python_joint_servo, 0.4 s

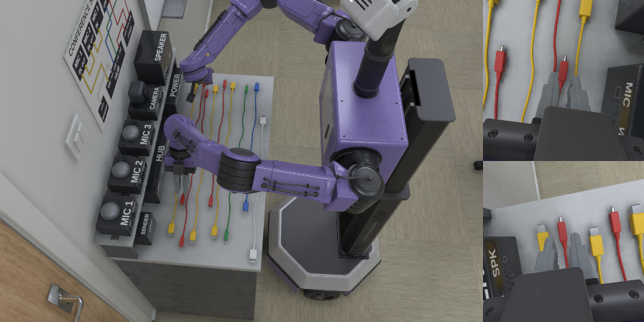R joints 103 40 54 92 48 104 -69, 529 -320 44, -2 -50 -87, -100 3 0, 20. L joints 105 4 47 73 72 99 -62, 549 125 44, 2 50 -86, 100 -4 0, 15. Torso joints 722. Base. Camera 308 730 1271, 4 -50 -86, -100 -6 -1
right.servo_j([1.797, 0.694, 0.946, 1.605, 0.838, 1.821, -1.205])
right.gripper.move(0.020)
left.servo_j([1.831, 0.062, 0.827, 1.277, 1.265, 1.726, -1.074])
left.gripper.move(0.015)
torso.move(0.722)
base.move(0.000, 0.000, 0.000)

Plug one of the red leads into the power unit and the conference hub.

right.servo_j([1.740, 0.707, 0.938, 1.570, 0.827, 1.762, -1.181])
left.servo_j([1.779, 0.085, 0.808, 1.269, 1.246, 1.679, -1.042])
